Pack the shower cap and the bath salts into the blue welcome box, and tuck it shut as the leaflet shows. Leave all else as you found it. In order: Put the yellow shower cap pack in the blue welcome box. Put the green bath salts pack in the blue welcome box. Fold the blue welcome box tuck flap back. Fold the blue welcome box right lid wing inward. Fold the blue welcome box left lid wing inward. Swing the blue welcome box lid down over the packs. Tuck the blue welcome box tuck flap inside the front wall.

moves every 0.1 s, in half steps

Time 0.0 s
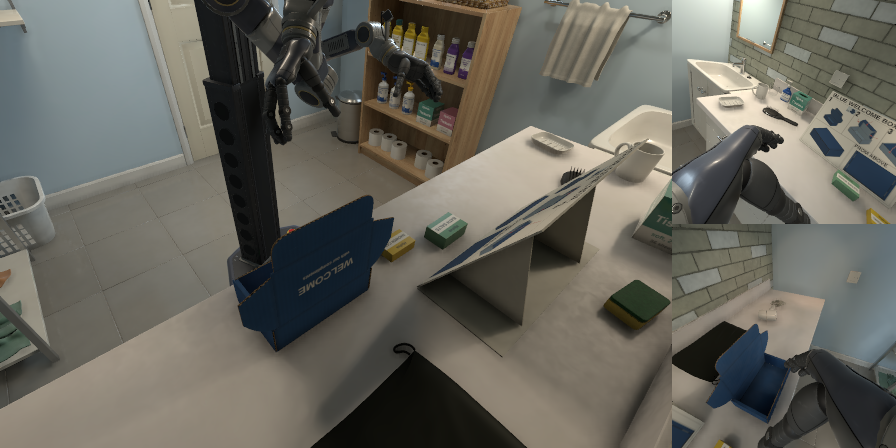C542 R490568394543584467429508430096t515488623i521606624m504606625r487607622l472604602e488582481 L556588486506556417400500493096t515512623i521394624m504394625r487393622l472396602e470597568

R498500500 L498498500
hold
Li501500500r500511501l500502501
R498498502 Li502500500m501500500r500542494l502524507
L498500502m502500500r502564467l506554496
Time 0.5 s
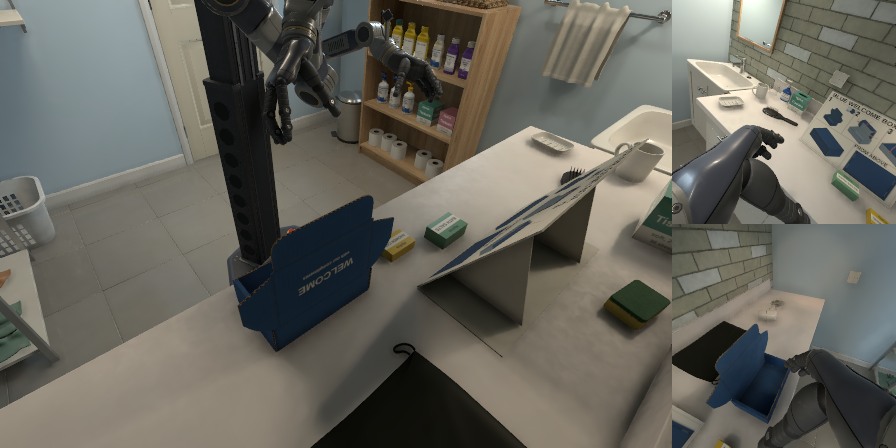C542 R490568394543584467429508430096t515488623i521606624m504606625r487607622l472604602e488582481 L556588486506556417400500493096t515512623i522395624m504394625r487409622l472402605e471597568

Lr503552448l507561468
Li501500500r502524456l504538454
Ll502512463
Lr500500495l500500483
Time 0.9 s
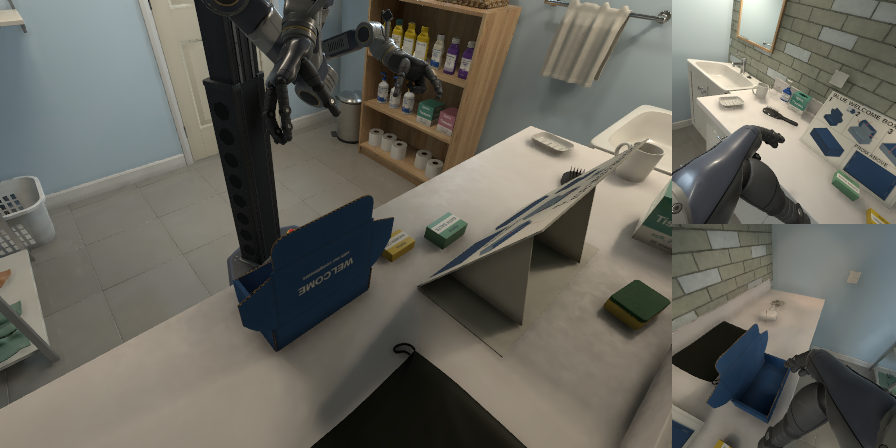C542 R490568394543584467430508430096t515488623i521606624m504606625r487607622l472604602e488582481 L556588486506556417400500493096t515512623i524395624m506394625r490460571l478461563e470597568

Lr500499495l501500495
Lr500499496
Ri501500500r500489501l500498501 Ll500500499
Ri502500500m501500500r500458494l502476507 Lr500500499l500500499
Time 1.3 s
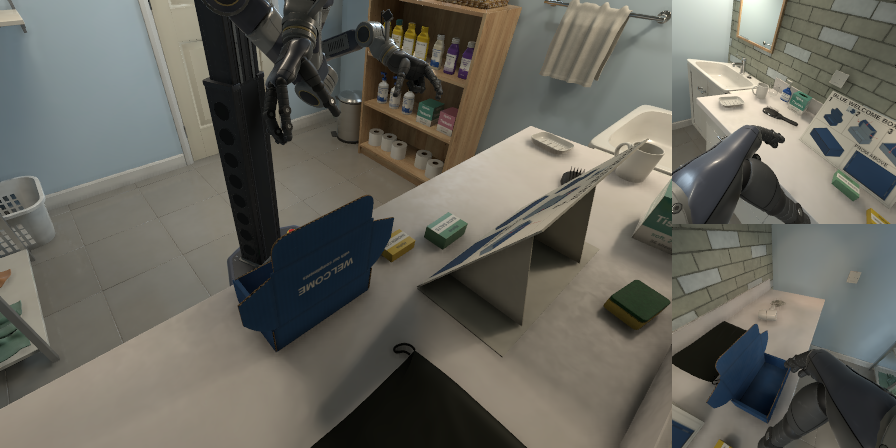C542 R490568394543584467430508430096t515488623i521606624m504606625r487604622l472604603e488582481 L556588486506556417400500493096t515512623i524395624m506394625r490459567l479461560e470597568

Rm502500500r502436467l506446496
Rm502500500r503448447l507439468
Ri501500500r502476456l504462454
Rl502488463
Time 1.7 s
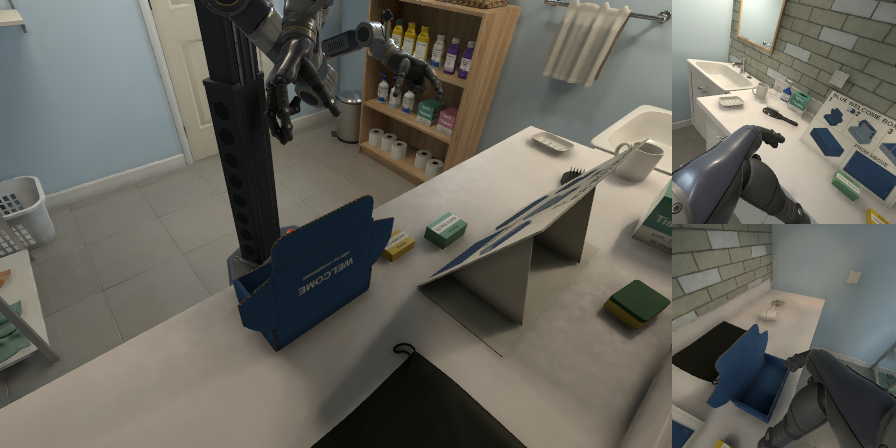C542 R490568394543584467429508430096t515488623i523606624m506606625r490539575l478539577e488582481 L556588486506556417400500493096t515512623i524395624m506394625r490460566l479461560e470597568

Rl500500483
Rr500501495l501500495
Rr500501496 B500498496
Rl500500499 B500492486
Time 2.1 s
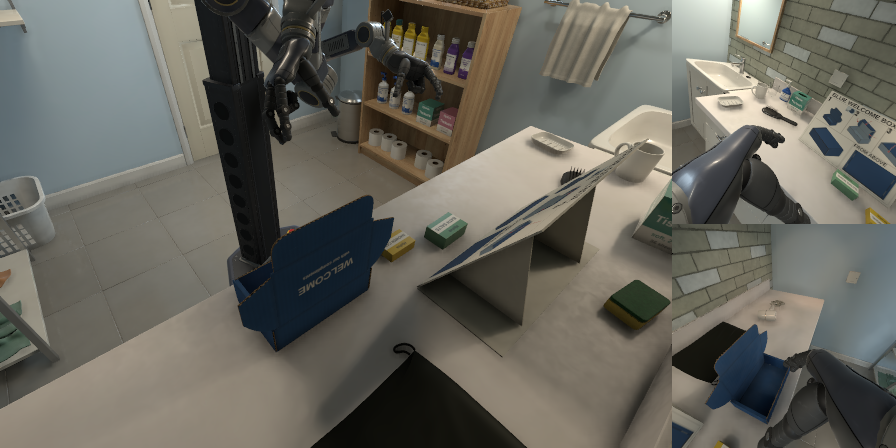C542 R489568393542584467429508430096t515488623i524605624m506606625r490540567l479539560e487582481 L556588485505555417400500494096t515512623i524395624m506394625r490460566l479461560e470597568

Rl500500499 B500484473
B500476459
B500469448
B499464439
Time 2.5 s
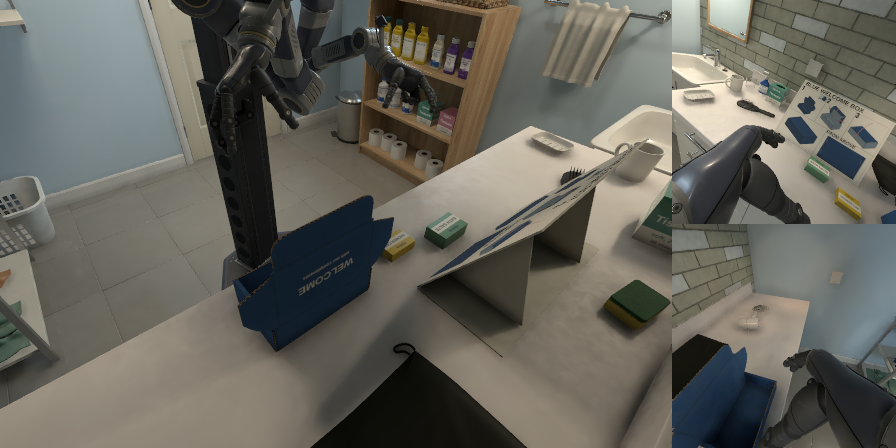C542 R467568379537584461420508440096t515488623i524605624m506606625r490540566l479539560e479582468 L545588461494556417400500507096t515512623i524395624m506394625r490460566l479461560e472597556

B498460432
B498458427
B498457426
B498458428
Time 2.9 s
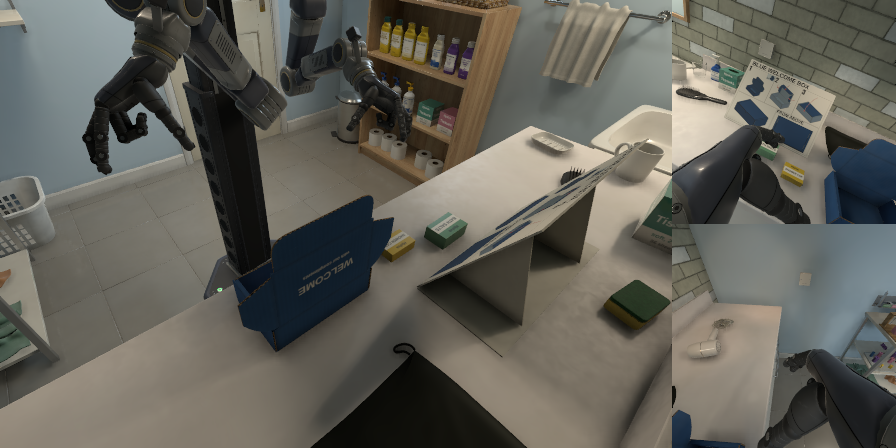C542 R431568364529584455410508457096t515488623i524605624m506606625r490540566l479539560e458582447 L524588429478556420404500526096t515512623i524395624m506394625r490460566l479461560e470597535

B498460432
B499464438
R500498504 B500469447
B500476458
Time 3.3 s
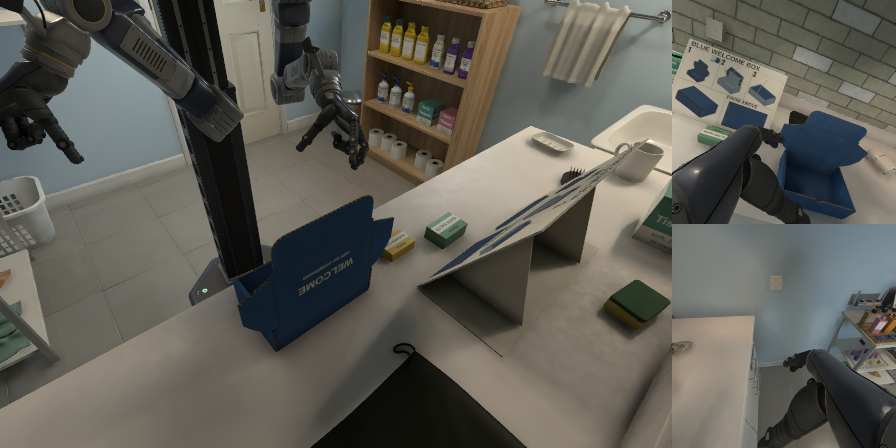C542 R390568355520584450403509476096t515488623i524605624m506606625r490540566l479539560e436582433 L495588400462556426411500546096t515512623i524395624m506394625r490460566l479461560e465597516

B500483471
B500491484
hold
hold
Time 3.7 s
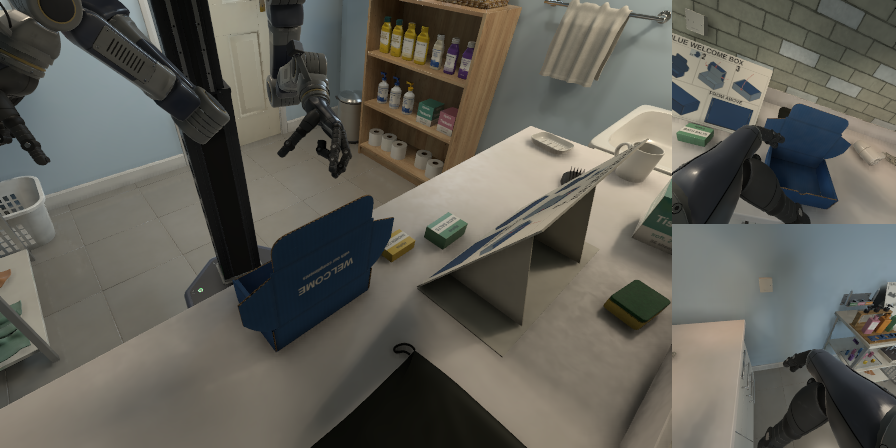C542 R382568355518584449402508480096t515488623i524605624m506606625r490540566l479539560e429582429 L489588395459556428413500549096t515512623i524395624m506394625r490460566l479461560e462597511

hold
hold
hold
hold
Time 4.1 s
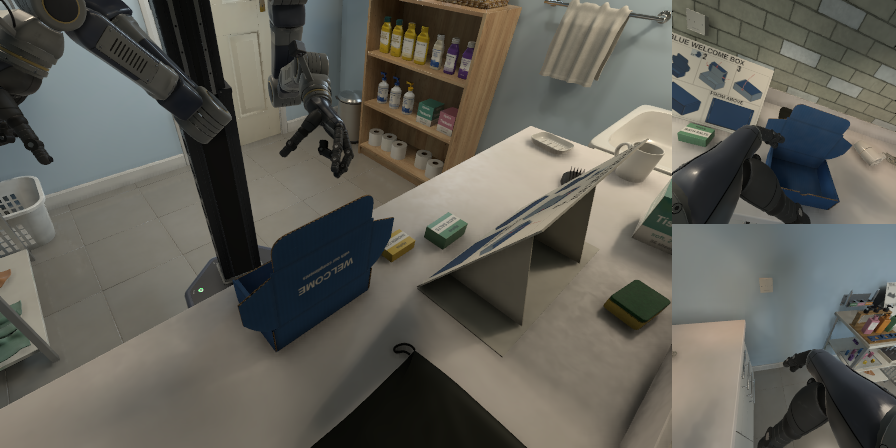C542 R383568355517584449402508480096t515488623i524605624m506606625r490540566l479539560e429582429 L489588396459556428413500549096t515512623i524395624m506394625r490460566l479461560e463597511

hold
hold
hold
R516510490498484498500t500508501i500489501m500492500 L532518499510506490500t500492501i500511501m500508500
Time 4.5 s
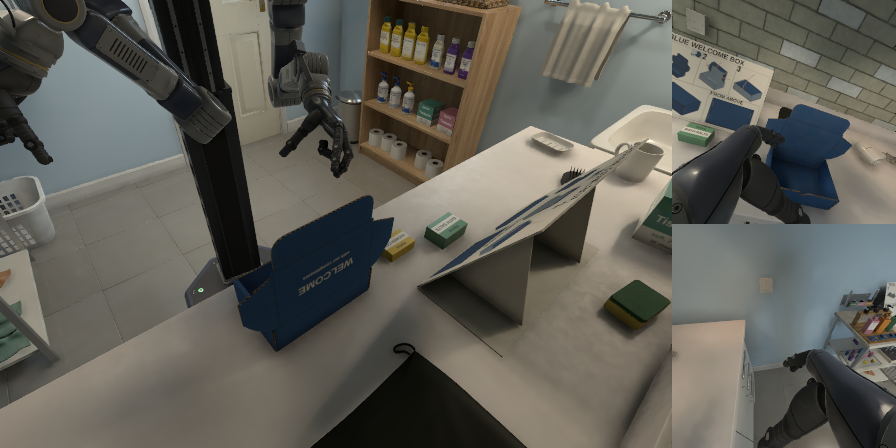C542 R383568355518584449403508479096t515488623i524605624m506606625r490540566l479539560e429582429 L490589396459557429413500550096t515512623i524395624m506394625r490460566l479461560e463597511

R534520479496470496500t500512501i500486501m500488500 L562536495520512480500t500488501i500514501m500512500
R540524475496466496500t500508501i500494500m500488500 L574542493522516476500t500488501i500508500m500512500
R540524475496464494500t500505500i500496500m500495500 L574544495522516476500t500495500i500504500m500505500
R540524477496464494500i500499500m501500500 L574542495524514476500i500501500
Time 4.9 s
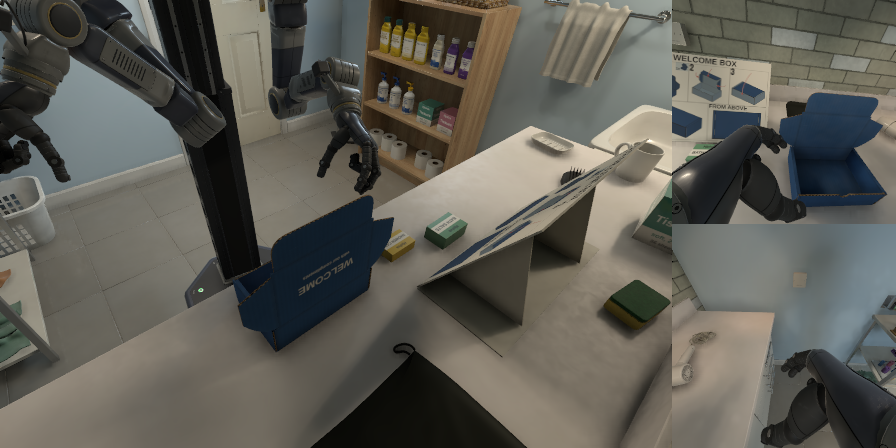C542 R393574349534582454412511454080t515499624i524594625m506594625r490540566l479539560e425586432 L506599395463574445420505560078t515500624i524407625m506406625r490460566l479461560e466600499

R540524477496464496500t500508501i500495501m500498500r500500499l500500499 L572542497524514476500t500494500i500505500m500502500r500500499
R538524475496464496500t500503500i500499500l501500500 L572542497522514476500t500498500i500501500r500500499
R538524475496466494500t500506501i500497500m500496500 L572544495522514476500t500494500i500502500m500503500
R540524475496466494500t500498500i500502500m500499500l500500501 L572544493524514476500t500501500i500499500m500501500r500500501
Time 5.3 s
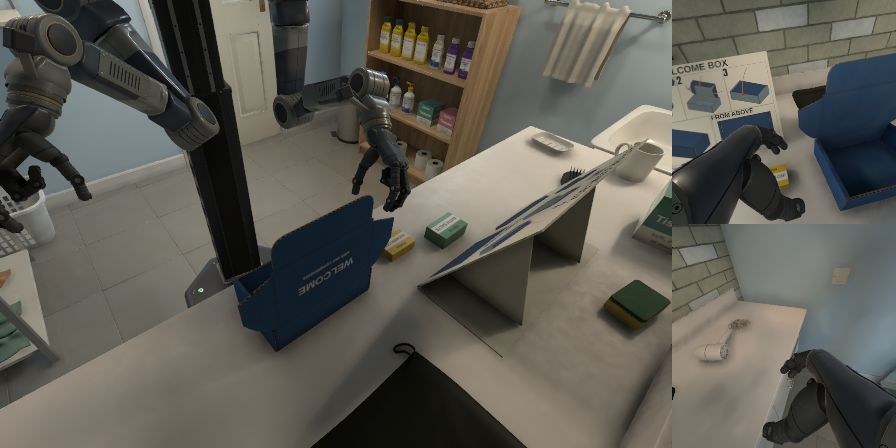C542 R403579344549579463428512432071t515504625i524590626m506591625r490540566l479539559e420589433 L523609394472588463428506570071t515496624i524410625m506409625r490460566l479461559e472601485

R540522475496464496500t500498500i500501500 L570542493524514476500i500499500
R538522475496464496500 L564540495520512476500
R540524475496466494500 L554534497516512480500
R540524475496466494500 L530518501510506488500
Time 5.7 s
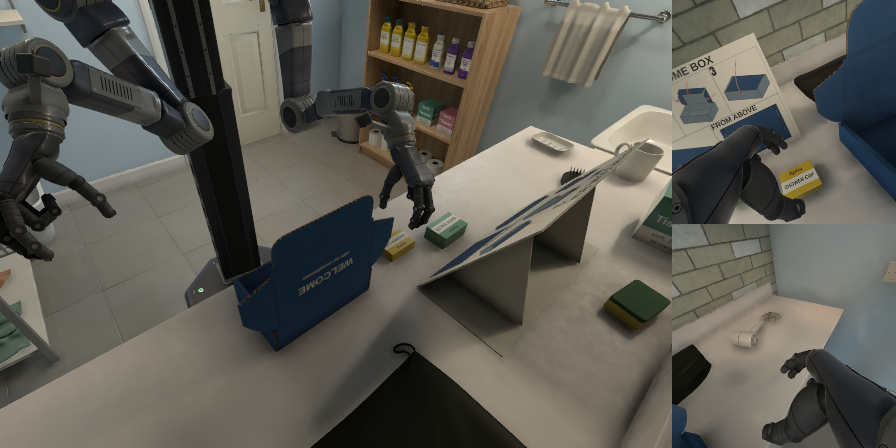C542 R413585338560577476450513415075t515502625i524592626m506592625r490540566l478539560e417591431 L536618394482596479436505577074t515497624i524409625m506409625r490460567l479461559e478600476

R540524473496464494500 L508504502
R540522473496464494500e504494474
R540522473496466494500 L498498500500500500500
R542524473496466496500
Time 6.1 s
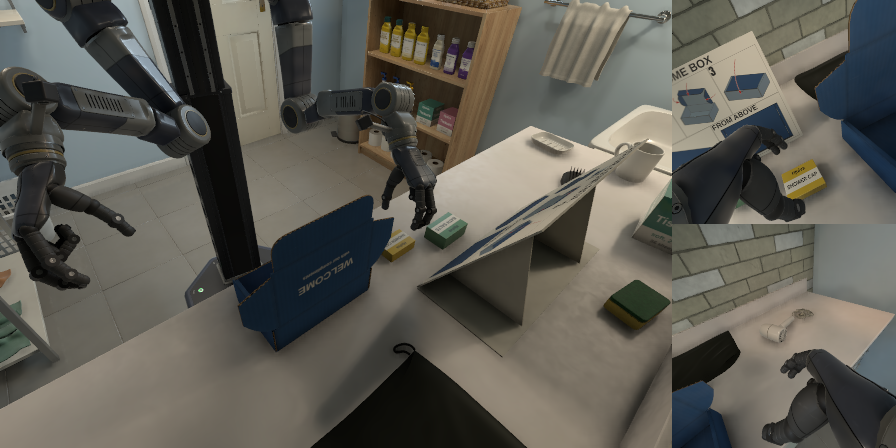C542 R422590332567574492475512404075t515502625i524592626m506592625r490540566l478539560e417590425 L537618393483596480436505577074t515497624i524409625m506409625r490460567l479461559e479599475

R542524473496466496500
R542522473496466494500
R542522475496464494500
R542524475496464494500
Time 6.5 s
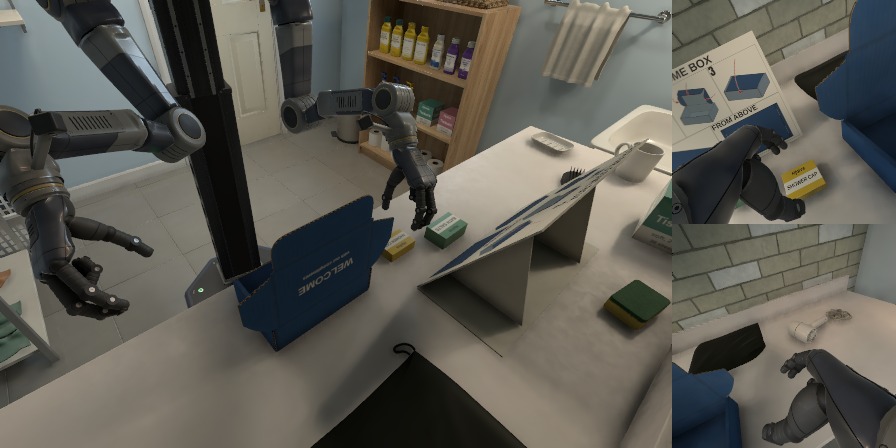C542 R433595327570571509503510401075t515502625i524592626m506592625r490540566l478539560e417588417 L537618393483596480436505577074t515497624i524409625m506409625r490460567l479461559e479599475

R542524473494466494500
R542522473494466496500
R544524473496466496500
R544524473496466494500
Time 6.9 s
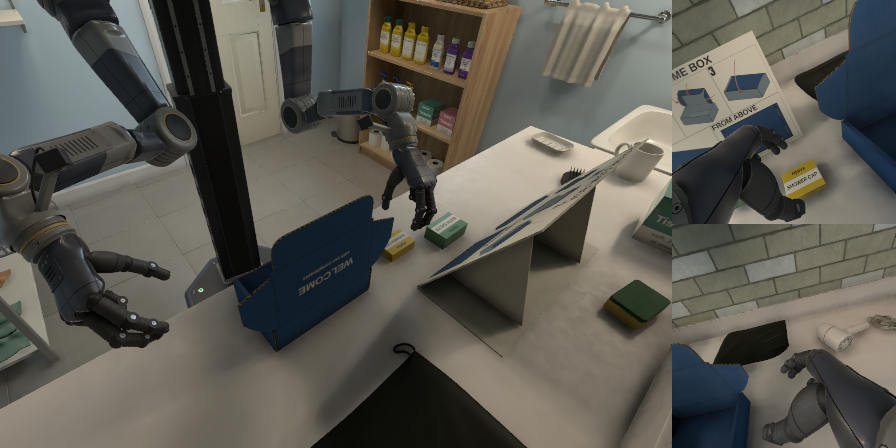C542 R443601321568569526530506405075t515502625i524592626m506592625r490540566l478539560e417583407 L537618393483596480436505577074t515497624i524409625m506409625r490460567l479461559e479599475

R544524473496466494500
R544522473496466496500
R544522473496466496500
R544522473496468496500
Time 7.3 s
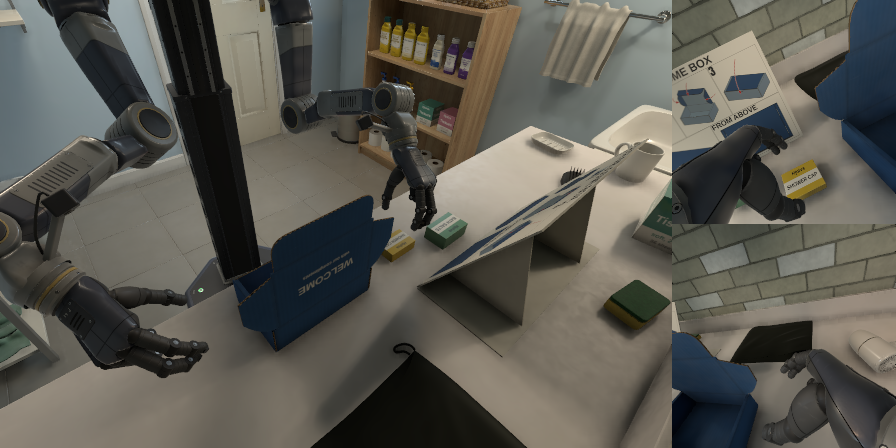C542 R453606315561567542554503416075t515502625i524592626m506592625r490540566l478539560e414576393 L537618393483596480436505577074t515497624i524409625m506409625r490460567l479461559e479599475

R540522477496470496500
R524512486496480498500
R508502496
hold
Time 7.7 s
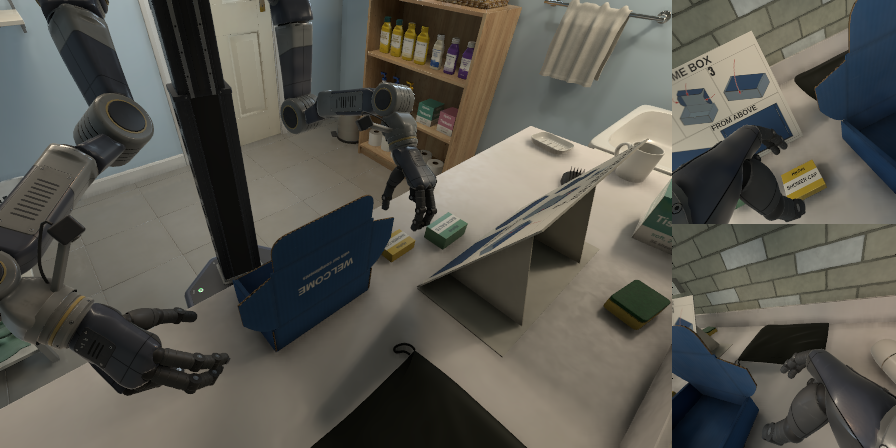C542 R457609312557567548564500423075t515502625i524592626m506592625r490540566l478539560e410568383 L537618393483596480436505577074t515497624i524409625m506409625r490460567l479461559e479599475

hold
hold
hold
hold
R498498506
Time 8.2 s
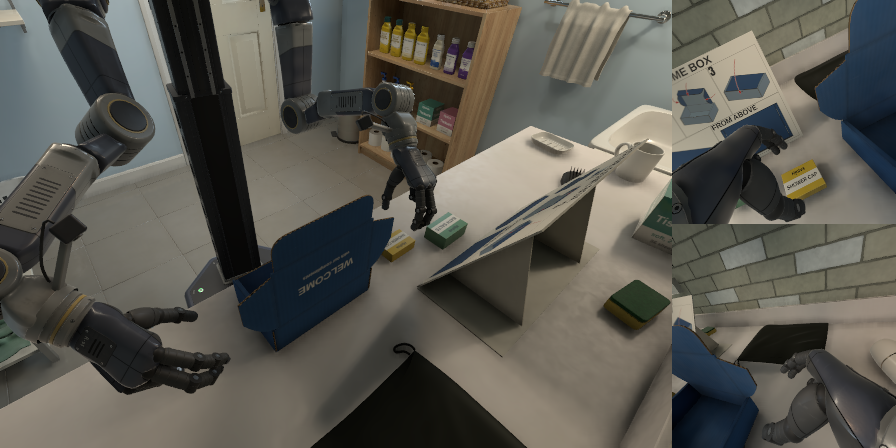C542 R457609312557567548564500423075t515502625i524592626m506592625r490540566l478539560e410569384 L537618393483596480436505577074t515497624i524409625m506409625r490460567l479461559e479599475

R498498506
hold
hold
hold
L502522498t500499500
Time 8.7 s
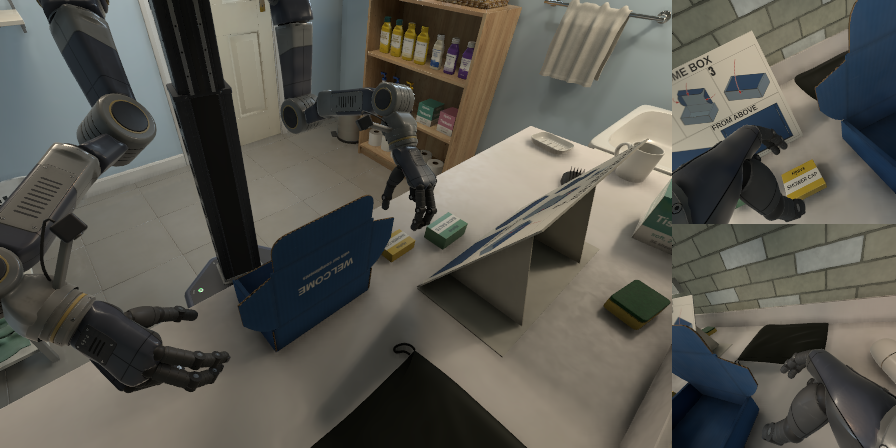C542 R457609313557567548564500423075t515502625i524592626m506592625r490540566l478539560e410569384 L537618393483596480436505577074t515497624i524409625m506409625r490460567l479461559e479599475

L504546492t500490500i500504500m500504499r500500498l500500499
L504554492t500497500i500503500m500503500r500500499l501500500
L504548492t500492500i500505500m500505500
L504542496t501482498i499511500m500510499r500500498l500499498
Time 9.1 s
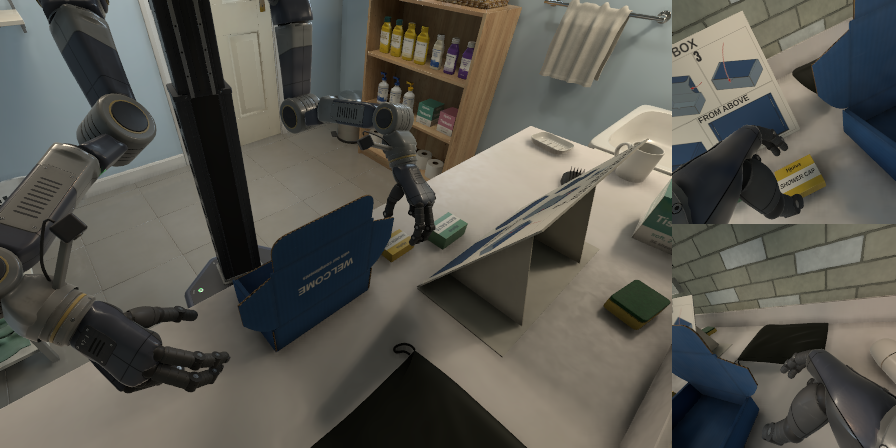C542 R457609313557567548564500423075t515502625i524592626m506592625r490540566l478539560e410569384 L538629391483596480437505577065t515492624i524412625m506412625r490460566l479461559e478600476

L502536500t500497500i500502500m500502500r500500501l500499500
L500534502t500506500r500500501l500500501
L498534502t499513501
L496538504t497514501i500498500
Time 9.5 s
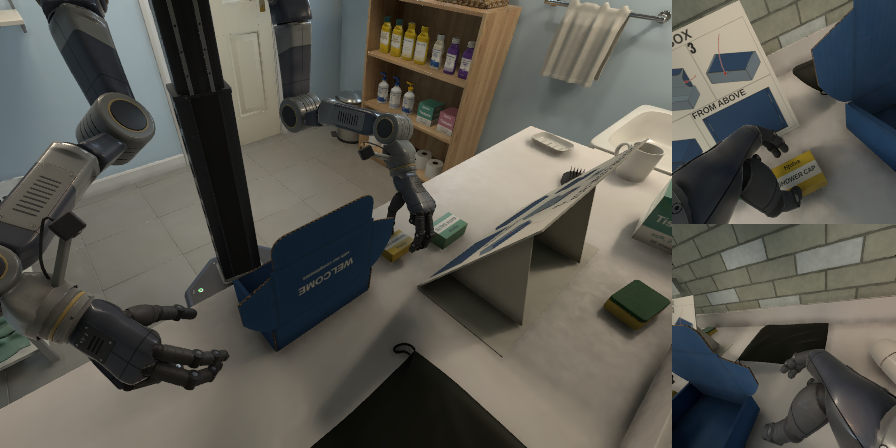C542 R456608313557567547564500423075t515502625i524592626m506592625r490540566l478539560e410569384 L539633391483596479436506577056t518486624i524415625m506415625r490460566l479461559e478599476

Lt496512500
Lt499502500
hold
Lt499495500i500504500m500504500
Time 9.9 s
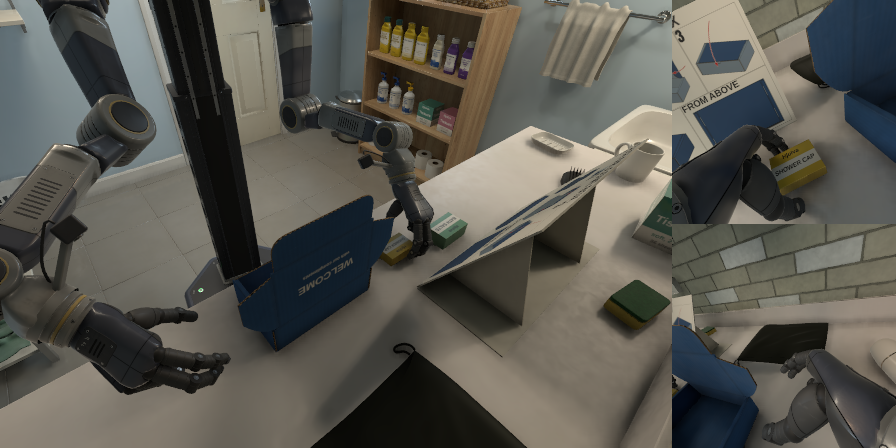C542 R457609313557567548564500423075t515502625i524592626m506592625r490540566l478539560e410569384 L539638391483596480436505577066t515496624i523414625m506414625r490460566l479461560e478600477

Lt500494500i500505500m500505500
hold
Lt500495500i500505500m501505500
Lt500495500i500505500m501505500
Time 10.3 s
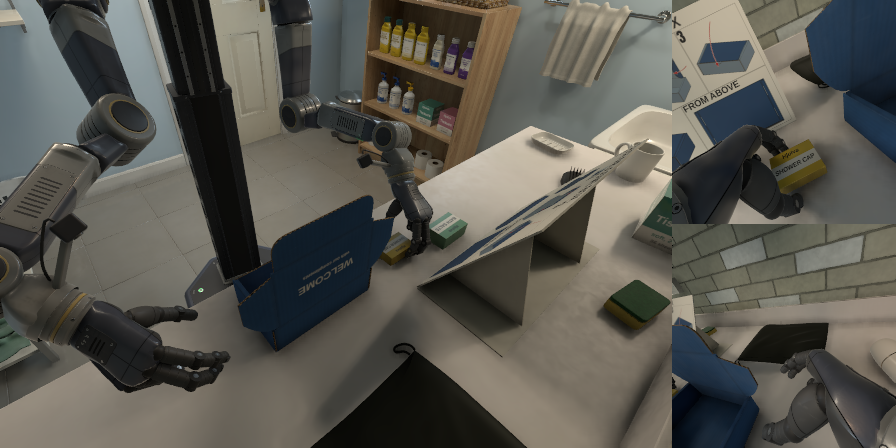C542 R457609313557567548564500423075t515502625i524592626m506592625r490540566l478539560e410569384 L538637391483596480436505577056t515491624i523419625m506420625r490460566l479461560e477600477

Li500505500m500505500
Lt500495500i500505500m500505500
Lt500495500i500505500m500505500
Lt499500500i500501500m500500501
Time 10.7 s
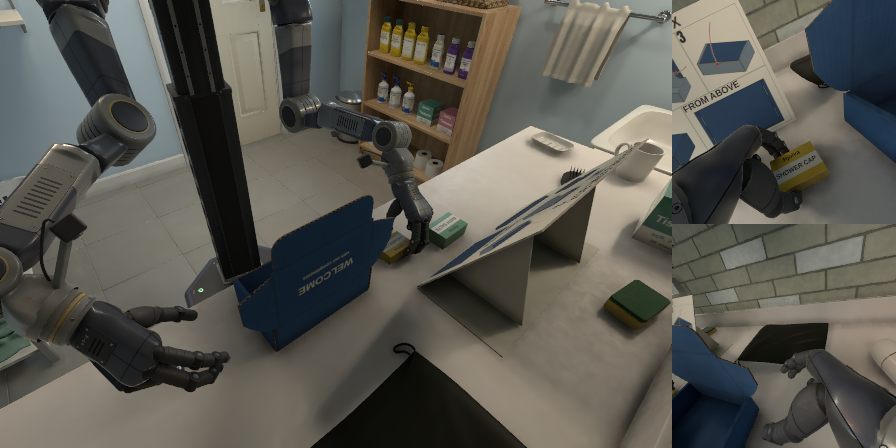C542 R457609313557567548564500423075t515502625i524592626m506592625r490540566l478539560e410569384 L538637391483596480436505577047t515487624i523425626m506425625r490460566l479461560e477600477

Lt500492499i500503499m500502499r500500499l500500499
Lt501484498i500506499m500506498r500500497l500500497
Lt502478497i499510498m499509497l501500497
L498494502r500500497
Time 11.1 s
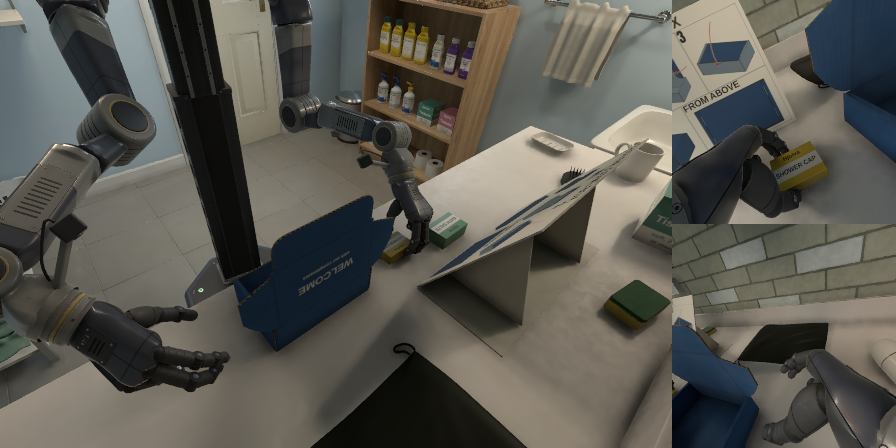C542 R457609313557567548564500423075t515502625i524592626m506592625r490540566l478539560e410569384 L538637391483596480436505577045t515485624i524425625m507425625r490460564l478461558e477600477

L498476502t501479496i499512498m499511497r500500497l501499497
L498454502
L500428502r500500497
L496414502r500500497l500500498
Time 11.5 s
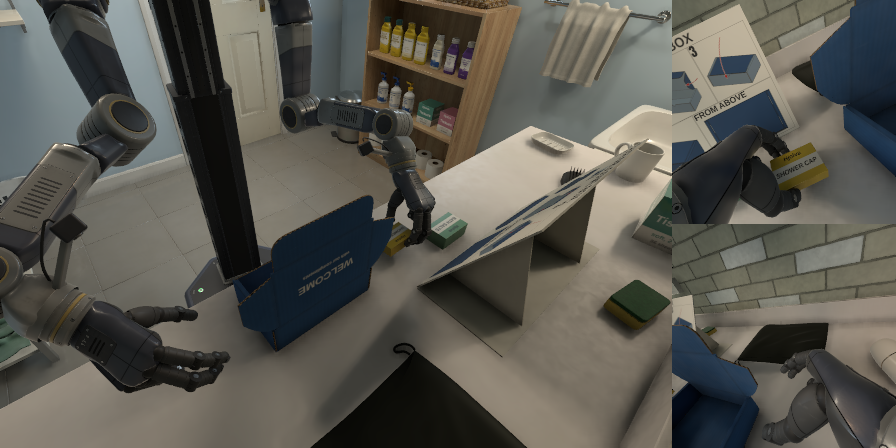C542 R457609313557567548564500423075t515502625i524592626m506592625r490540566l478539560e410569384 L538628391483596480436505577044t515485624i524426625m506426625r490460561l479460554e478599476

L476422508
L450444511r500499497l500500498
L426472505
L412490488
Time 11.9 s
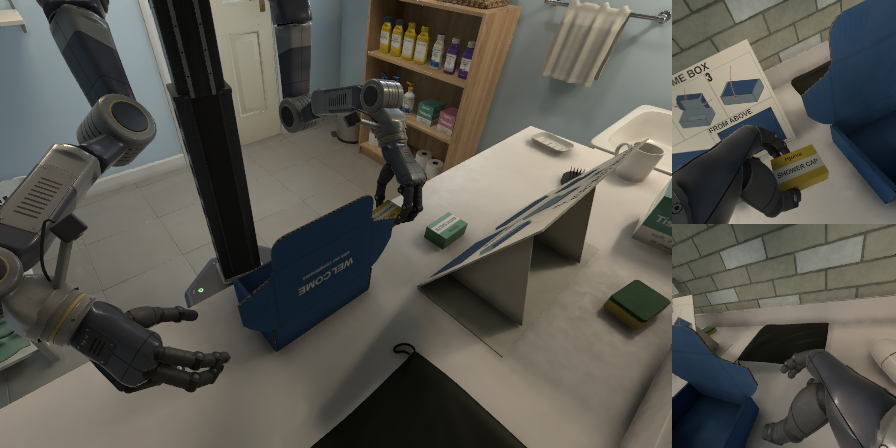C542 R457609313557567548564500423075t515502625i524592626m506592625r490540566l478539560e410569384 L529616392483596480436505577044t515485624i524426625m506426625r490459558l479460552e476600478

L413500464r500499499l500499499
L417500441
L421500429
L421500429t502479496r499499499l500499499
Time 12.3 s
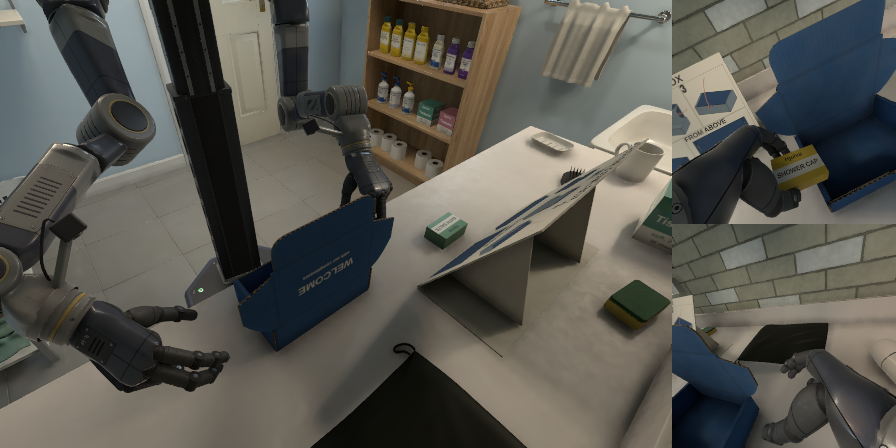C542 R457609313557567548564500423075t515502625i524592626m506592625r490540566l478539560e410569384 L510616380483597480436505577044t515485624i524426625m506426625r490459557l478459551e475600477

L421500431
L421500431
L421498431
L421498431
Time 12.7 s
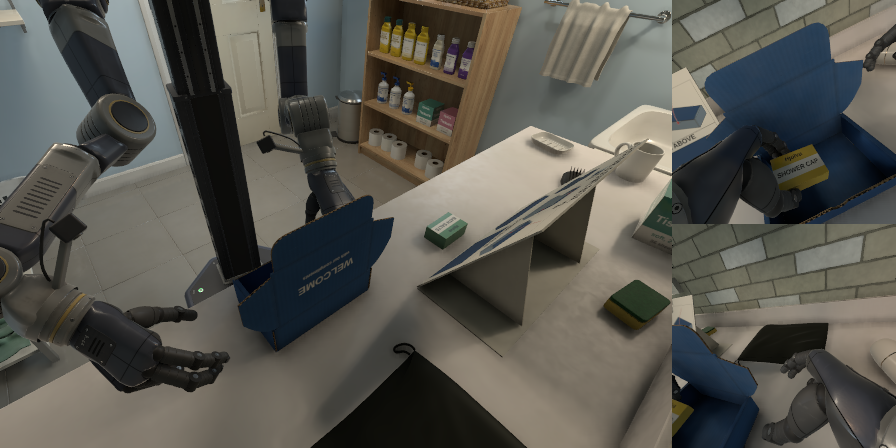C542 R457609313557567548564500423075t515502625i524592626m506592625r490540566l478539560e410569384 L495616366483597480436505577044t516485624i524426625m506426625r490458556l478458551e475598468

L421500429
L427500435
L455498461
L486498490498498500500
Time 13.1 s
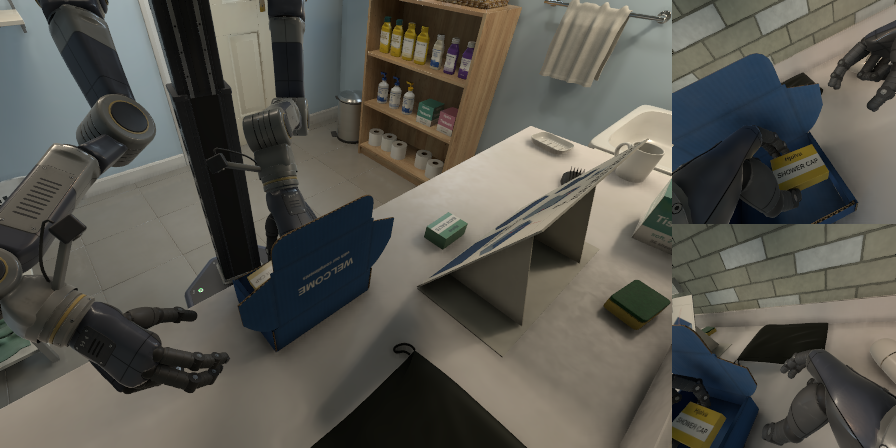C542 R457609313557567548564500423075t515502625i524592626m506592625r490540566l478539560e410569384 L479616351484597480436505577044t516485624i524426625m506426625r490458556l478458551e473594457

L500498504
hold
hold
hold
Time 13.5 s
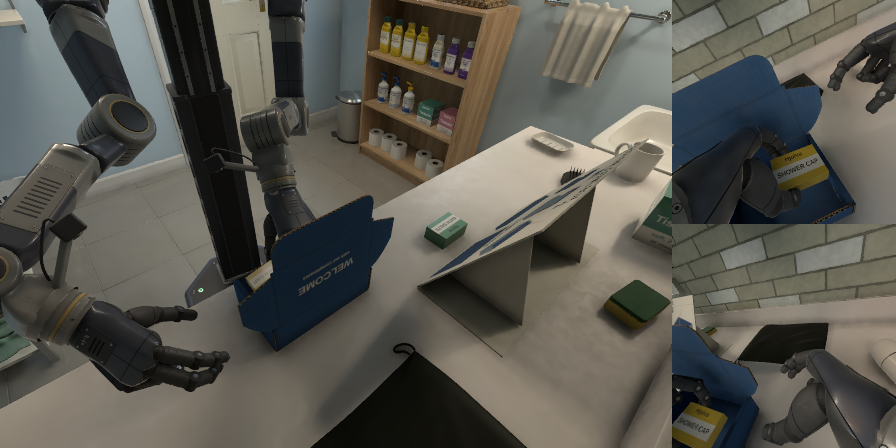C542 R457609313557567548564500423075t515502625i524592626m506592625r490540566l478539560e410569384 L479616351484596479436505576044t516485624i524426625m506426625r490458556l478458551e473594457

R500498502
L502500504
hold
hold
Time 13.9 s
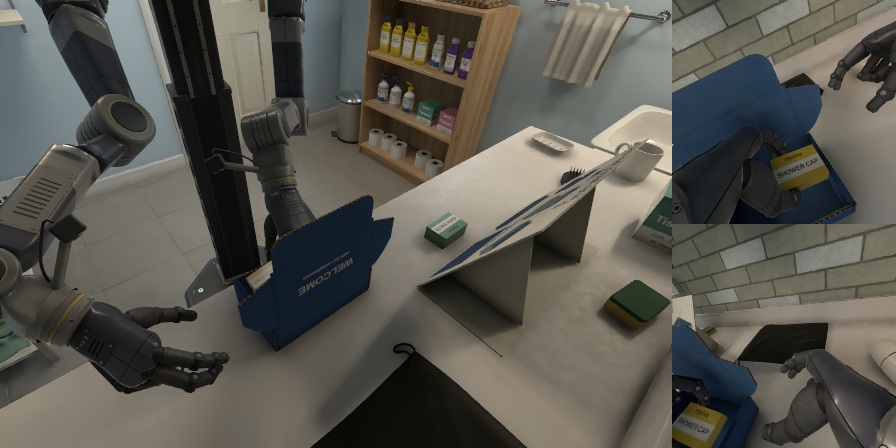C542 R457609313557567548564500423075t515502625i524592626m506592625r490540566l478539560e410569384 L479616351484596479436505576044t516485624i524426625m506426625r490458556l478458551e473594457

hold
L510518508
L520540510
L516554506
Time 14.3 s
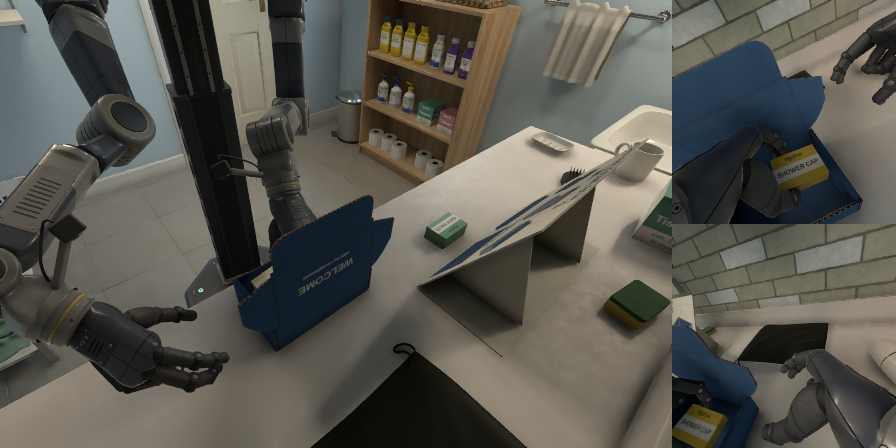C542 R457609313557567548564500423075t515502625i524592626m506592625r490540566l478539560e410569384 L481621352484597480436505576044t516485624i524426625m506426625r490458556l478458551e473595459

L508556502
L504554502
L502546500
L500536500
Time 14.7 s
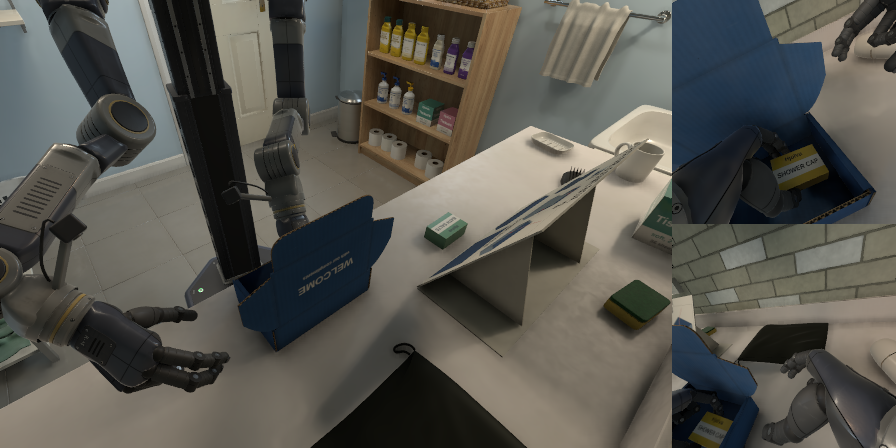C542 R457609313557567548564500423075t515502625i524592626m506592625r490540566l478539560e410569384 L482633352484596480436505576044t516485624i524426625m506426625r490458556l478458551e473596461

L500528502
L500516504
hold
hold
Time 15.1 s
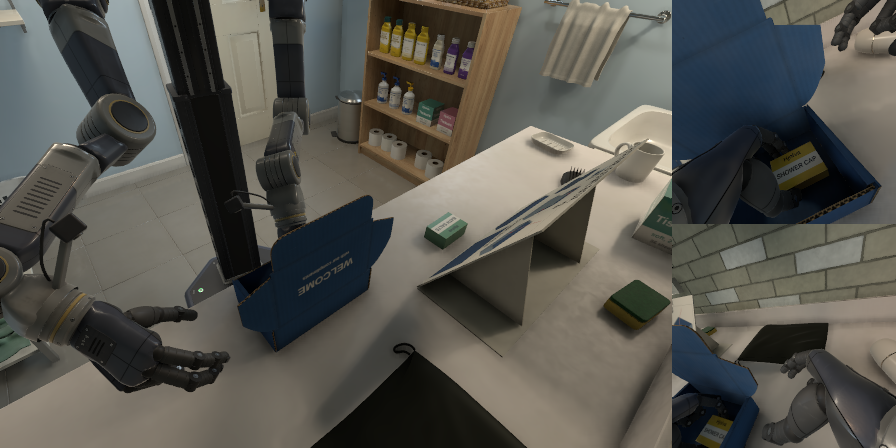C542 R457609313557567548564500423075t515502625i524592626m506592625r490540566l478539560e410569384 L482636352483596479436505576044t516484624i524426625m506426625r490458556l478458551e473596462

Lt500484498i499509499m501508498r500499500
Lt500495500i499503500m500503500
Lt500501500i500499500m500499500r500501500
Lt500502500i500498500m499498500r500501500
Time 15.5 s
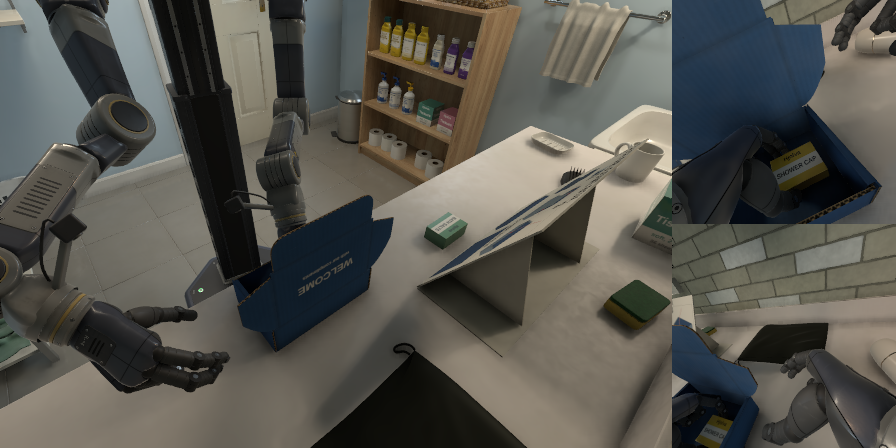C542 R457609313557567548564500423075t515502625i524592626m506592625r490540566l478539560e410569384 L482636352483596479436505576047t516486624i524424626m506424626r490458556l478458551e473596462

Lt500503500i500497500m500497500
L498500502t500504500i500496500m500496500
Lt500505500i500494500m500494500r500500503l500501503
Lt499505500r500501503
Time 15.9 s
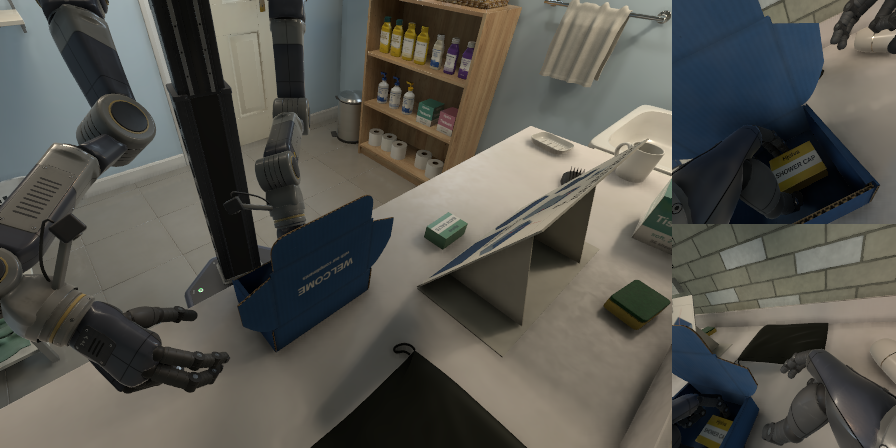C542 R457609313557567548564500423075t515502625i524592626m506592625r490540566l478539560e410569384 L482637352484596479436505576056t516490624i524418626m506419626r490458558l478459552e473596462

Lr500501507l501502506
Ll501501503
L500494502t499502500l501502503
L500470504r500500502l501501503
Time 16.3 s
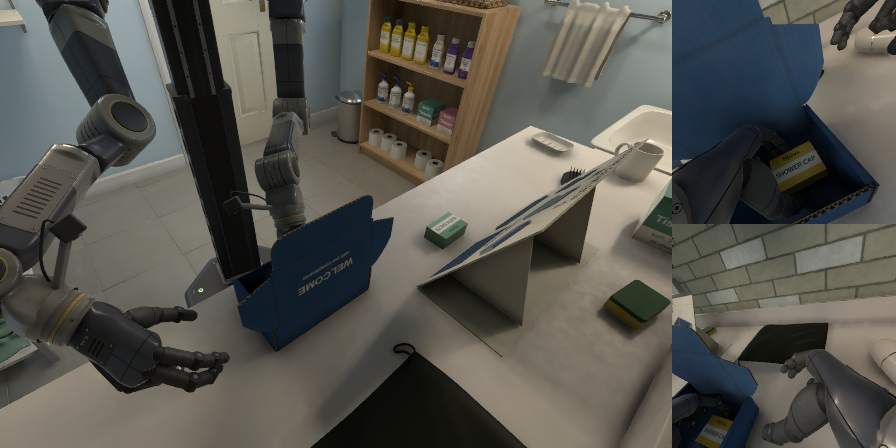C542 R457609313557567548564500423075t515502625i524592626m506592625r490540566l478539560e410569384 L482636352484597480436505576061t515492624i524417626m506417626r490459563l479461557e473596462

L498440506t499499500r500500502
L498418510t500497500r500500502
L500414514r500500502l500500501
L519432528
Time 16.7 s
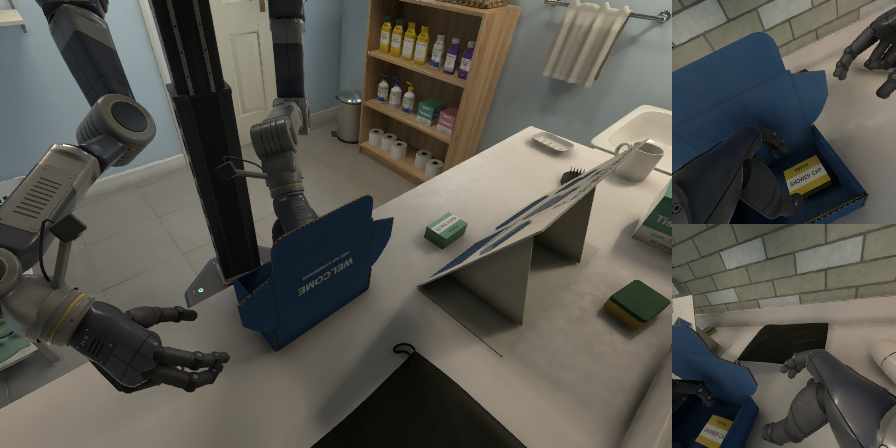C542 R457609313557567548564500423075t515502625i524592626m506592625r490540566l478539560e410569384 L481621353484596479436506576059t515490624i524417626m506417626r490460566l479461559e473595461

L543456547500500498500
L563478563
L575492571498502496500
L579500573498500496500
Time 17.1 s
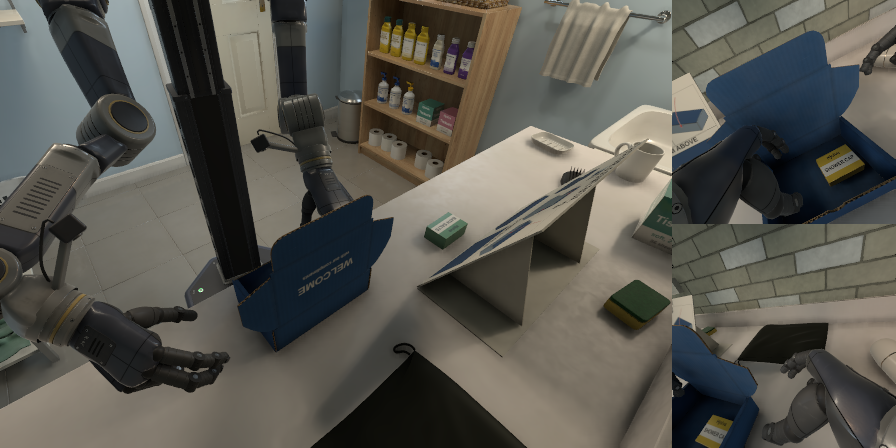C542 R457609313557567548564500423075t515502625i524592626m506592625r490540566l478539560e410569384 L496615368486597478436508577058t515490624i524417626m506417626r490460566l479461559e475598469

L577500573498500496500
L577500573498500496500
L579500571
L581500569498500498500
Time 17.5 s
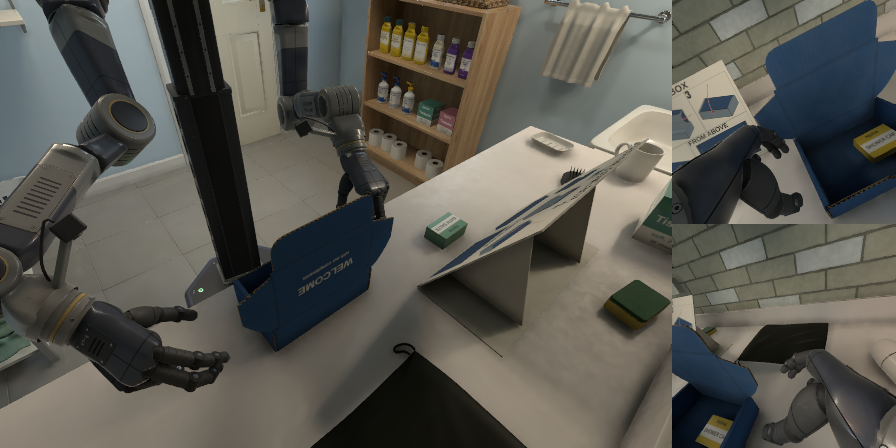C542 R457609313557567548564500423075t515502625i524592626m506592625r490540566l478539560e410569384 L513615383488597477436510576058t515490624i524417626m506417626r490460566l479461559e474600480

L581500565498500496500
L585502558498498496500
L589504550498498496500
L593506542498500496500
